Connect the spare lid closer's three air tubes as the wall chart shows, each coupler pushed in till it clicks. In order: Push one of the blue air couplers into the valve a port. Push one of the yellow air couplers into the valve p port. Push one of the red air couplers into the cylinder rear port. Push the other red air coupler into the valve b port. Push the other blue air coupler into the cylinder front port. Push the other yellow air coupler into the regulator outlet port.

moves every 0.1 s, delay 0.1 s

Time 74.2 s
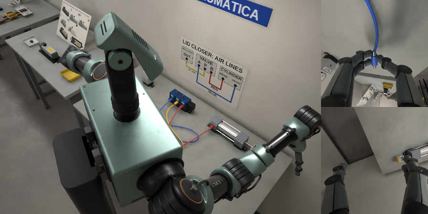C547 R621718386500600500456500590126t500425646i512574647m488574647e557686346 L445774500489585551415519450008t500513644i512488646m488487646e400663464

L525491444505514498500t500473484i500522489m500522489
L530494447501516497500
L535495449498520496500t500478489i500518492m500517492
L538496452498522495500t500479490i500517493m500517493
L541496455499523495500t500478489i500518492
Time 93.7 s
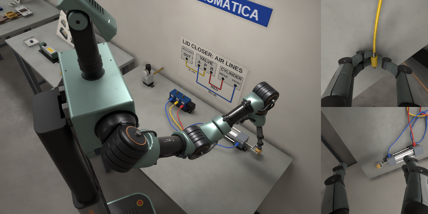C547 R593718416500600500462500592126t500425646i512574647m488574647e527686380 L447790460500600500492500400008t500513644i512489646m488487646e380699432

L494484502499501505500
L491482503497501506500
L488483505495502506500
L485484508493502507500
L481486511490503508500
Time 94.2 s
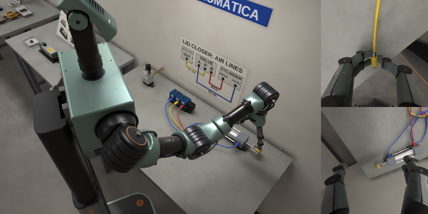C547 R593718416500600500462500592126t500425646i512574647m488574647e527686380 L443782461491600496490496401008t500513644i512489646m488487646e378699437

L476484515488504510500
L471482521488505513500
L467479527489505516500
L466479533492506518500
L465479538496507519500
